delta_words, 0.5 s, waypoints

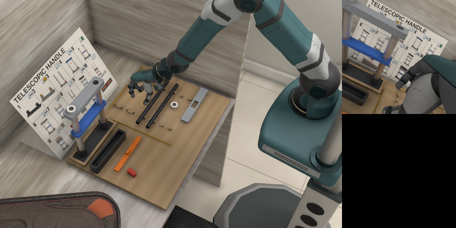R -105 1229 1034, -16 97 -20, -82 -2 57, 25, tips 15 19 124, 15 73 125, 7 44 74. Base. Camera 1456, 0 79 62, 100 -1 0

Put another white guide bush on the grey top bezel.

R right 114 down 126 away 110 tipnear 5 cw 24 tipleft 5 close 1t500501500i500502500m500500501 B500500500
